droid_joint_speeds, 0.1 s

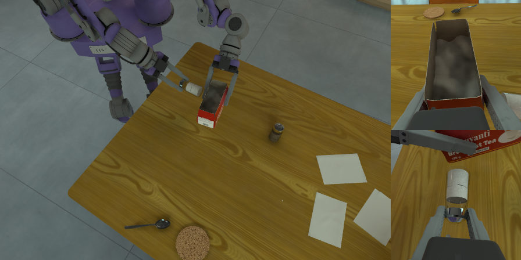R joints -37 22 147 25 47 -14, 336 216 838, 27 65 -71, 67 -65 -35, 32. L joints 36 23 147 58 70 -83, 444 308 860, 66 -45 -60, -56 -83 0, 65. Torso joints 285. Camera 942 143 1608, -47 9 -88, 22 98 -2

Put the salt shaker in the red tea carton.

[0.00, -0.16, -0.17, -0.04, 0.03, 0.67, 0.67, 0.00, 0.00, 0.00, 0.00, 0.00, 0.00, 0.27, 0.000]
